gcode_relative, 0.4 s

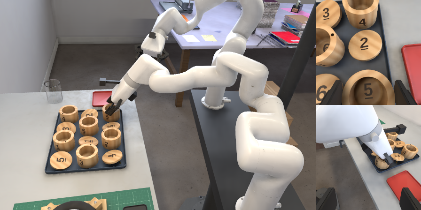R 435 -281 198, 31 82 -47, 95 -31 8, 89. L 589 -98 66, 58 2 -82, 3 -100 0, 74. Camera 469 823 734, -8 -81 -58, -100 4 7

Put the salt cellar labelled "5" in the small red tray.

T1 G91 G1 X56.2 Y32.3 Z-41.7 A3.6 B1.8 C4.7 S89.0
T2 G91 G1 X0.0 Y0.0 Z0.0 A0.0 B0.0 C0.0 S64.0
